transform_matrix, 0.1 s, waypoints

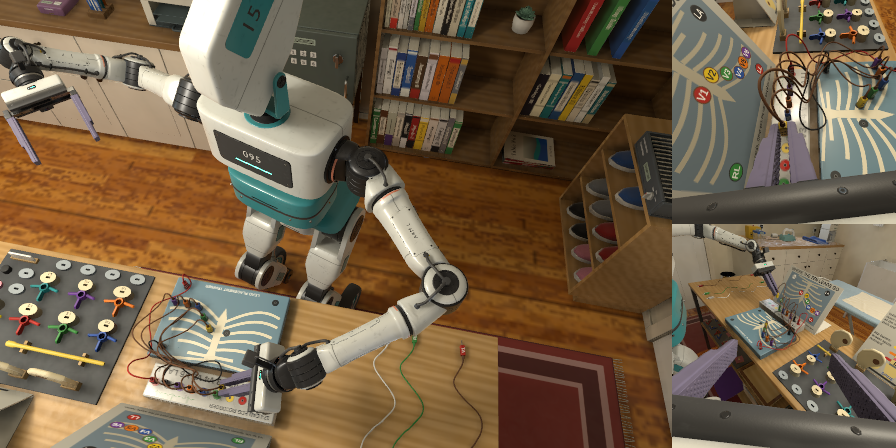R 309 -431 353, 42 79 -44, 88 -47 0, 128. L 561 169 140, 33 -63 -71, -89 -47 0, 11. Base. Camera 639 459 1145, -48 -24 -84, -47 88 2
right matrix: 0.207 0.883 0.420 0.309 0.388 -0.469 0.794 -0.431 0.898 -0.002 -0.440 0.353; gripper: 0.128
left matrix: 0.330 -0.885 0.328 0.561 -0.626 -0.465 -0.625 0.169 0.706 0.001 -0.708 0.140; gripper: 0.011
base: 0.000 0.000 0.000

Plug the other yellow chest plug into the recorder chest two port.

right matrix: 0.208 0.883 0.420 0.309 0.388 -0.469 0.794 -0.431 0.898 -0.002 -0.440 0.353
left matrix: 0.331 -0.885 0.328 0.561 -0.629 -0.466 -0.623 0.169 0.704 0.000 -0.710 0.128; gripper: 0.000
